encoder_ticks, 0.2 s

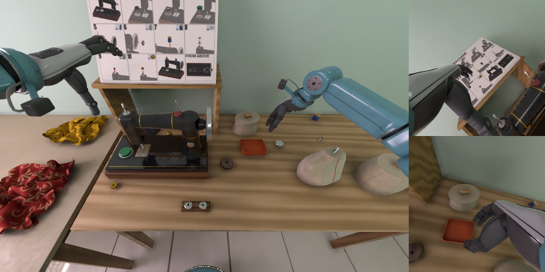R joints 83 44 -63 76 72 -80 57, 622 -265 146, -26 41 -88, 86 -31 -40, 49, tips 15 15 124, 24 79 125, 6 78 126. L joints 108 77 -77 134 51 -50 55, 534 236 367, 56 -18 -81, -77 26 -58, 96, tips 15 32 111, 21 -124 111, 4 -125 112. Torso joints 223. Base. Head 0 46. Camera 185 0 538, 70 0 -72, 0 -100 0
2991,2543,1328,2915,2866,1137,2695,49,15,15,124,24,79,125,6,78,126,3272,2927,1174,3571,2623,1484,2678,96,15,32,111,21,-124,111,4,-125,112,223,0,0,2048,2048,2569

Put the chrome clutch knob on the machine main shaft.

2987,2572,1308,2937,2824,1189,2617,49,15,14,125,24,78,126,6,78,126,3272,2926,1174,3571,2622,1484,2678,96,15,32,111,22,-125,110,4,-125,112,223,0,0,2048,2049,2569
